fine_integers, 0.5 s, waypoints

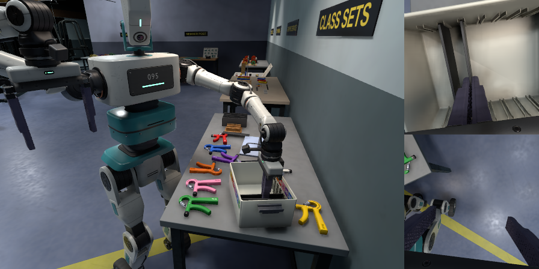R 290 -369 387, 0 0 -100, 0 -100 0, 128. L 588 142 60, -1 0 -100, -72 70 1, 3. Base. Camera 889 -494 606, -64 65 -40, 72 70 -1
29006,-36893,38659,31415,-15,34,12800,58824,14250,5980,12217,-28874,-57,286,0,0,0

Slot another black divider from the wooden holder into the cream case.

29174,-36852,38564,31414,-15,21,12800,58815,14246,5485,12203,-29034,-73,1485,-6,-2,-4
